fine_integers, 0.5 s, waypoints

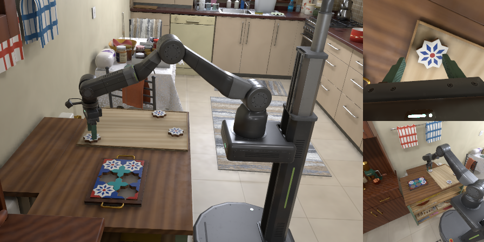R 768 61 55, 0 0 -100, 41 -91 0, 75. Base. Camera 425 1395 787, -3 -90 -44, -100 1 5
76794,6100,5491,-30703,-6651,-33,7493,0,0,0

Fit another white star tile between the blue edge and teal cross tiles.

77485,4168,4755,-30677,-6782,-37,7493,1,-2,0
